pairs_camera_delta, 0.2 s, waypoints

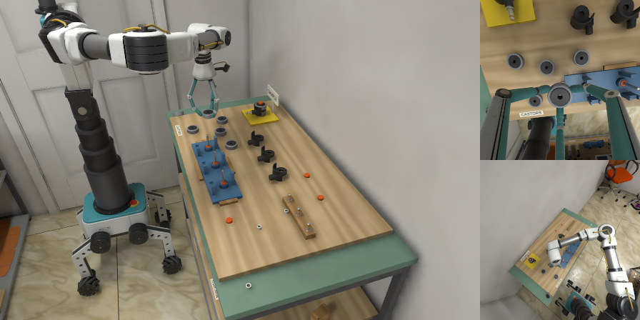R -121 -184 1346, 4 81 59, -35 56 -75, 43, tips 0 -28 199, 24 14 199, -25 14 199. Base. Camera 782, -3 -81 -59

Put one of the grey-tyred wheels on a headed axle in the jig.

position x=-1 y=+43 z=-45 rotation rx=-0.2 ry=+4.1 rz=+3.4 grip=-15 thumb thumb_x=+0 thumb_y=+15 thumb_z=-4 index index_x=-19 index_y=-12 index_z=-6 middle middle_x=+20 middle_y=-12 middle_z=-7 | base forward=+0 left=+0 turn_left=+0.0
